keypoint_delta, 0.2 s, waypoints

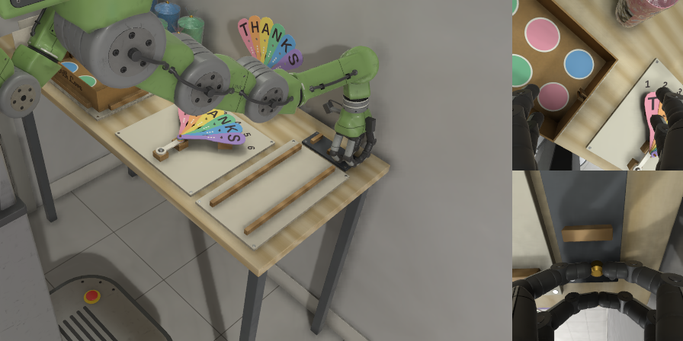R 318 881 997, 15 98 -15, 70 0 71, 9, tips 18 -13 130, 18 12 130, -18 7 130, -18 -5 130. L -250 759 1188, 21 96 18, 97 -20 -11, 126, tips 18 74 147, 18 -74 147, -18 -74 147, -18 74 147. Base. Camera 1671, 6 68 73, 100 -9 0

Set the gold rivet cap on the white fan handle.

R500498500506500507493500494t500506497i500491496m500493496r500507495 L500500500500500500500500500 B500500500
